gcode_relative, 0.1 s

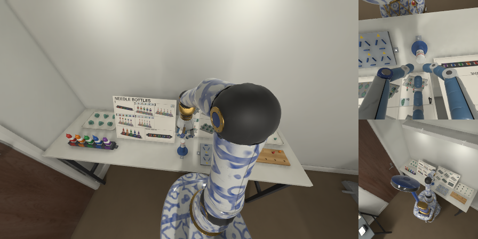R 407 23 949, 0 2 -100, 80 60 1, 22, tips 0 -19 147, 17 10 147, -17 9 146. Base. Camera 18 135 1507, 67 -14 -73, -20 -98 0

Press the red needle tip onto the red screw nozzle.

G91 G1 X-5.6 Y-24.0 Z-2.0 A0.0 B0.0 C0.0 S22.0
